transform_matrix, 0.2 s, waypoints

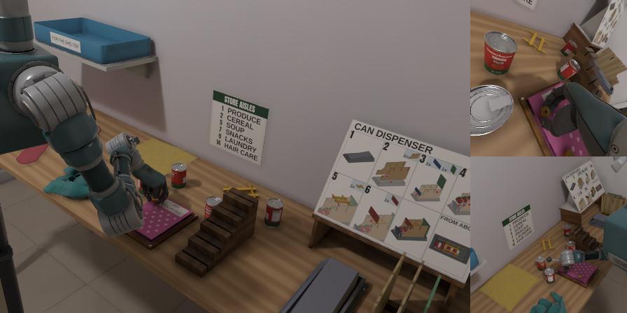R 420 19 45, 0 0 -100, 69 -73 0, 18, tips 15 32 124, 24 67 125, 6 63 125, -10 43 55, -22 42 51. Base. Camera -227 -974 861, 63 62 -47, 73 -68 10
matrix: 0.727 0.686 -0.003 0.420 0.686 -0.727 0.002 0.019 0.000 -0.004 -1.000 0.045; gripper: 0.018; thumb: 0.015 0.032 0.124; index: 0.024 0.067 0.125; middle: 0.006 0.063 0.125; ring: -0.010 0.043 0.055; little: -0.022 0.042 0.051
base: 0.000 0.000 0.000

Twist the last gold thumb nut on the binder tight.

matrix: 0.735 0.678 -0.002 0.420 0.678 -0.735 -0.004 0.019 -0.004 0.002 -1.000 0.045; gripper: 0.020; thumb: 0.015 0.030 0.124; index: 0.024 0.069 0.125; middle: 0.006 0.065 0.125; ring: -0.010 0.043 0.056; little: -0.021 0.041 0.052
